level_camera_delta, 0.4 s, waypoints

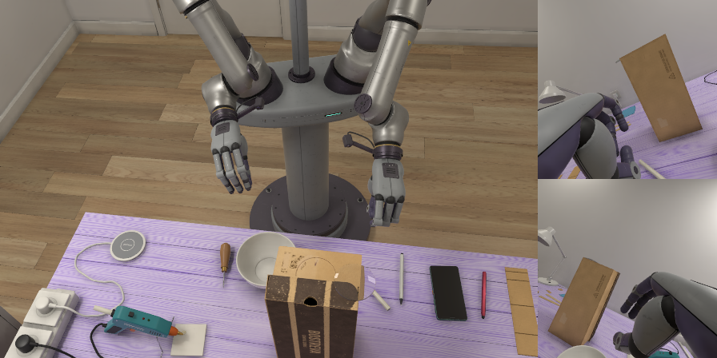R -131 851 709, 24 73 -64, -8 -64 -76, 32, tips 17 27 137, 25 75 138, 5 76 138, -14 76 134. L 148 928 626, -19 88 -44, -7 44 90, 5, tips 17 -32 112, 25 -70 114, 5 -36 98, -11 -31 88. Camera 1095, -7 76 64, 100 9 0

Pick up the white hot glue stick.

R543521481502457515501t500500500i500500500m500501500r500500500 L505549458507540473501t500500500i500500500m500500500r500500500
